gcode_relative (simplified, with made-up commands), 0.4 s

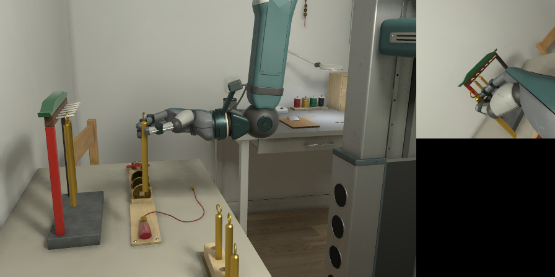R 32 -642 1035, 52 -85 -9, -85 -52 0, 7, tips 15 36 124, 22 58 126, 4 58 126. Base. Camera 817 -697 1217, -94 21 -25, 22 98 0

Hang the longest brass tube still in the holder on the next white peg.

G91 G1 X-66.9 Y-63.9 Z-0.7 A0.2 B-0.2 C-5.0 S0.0
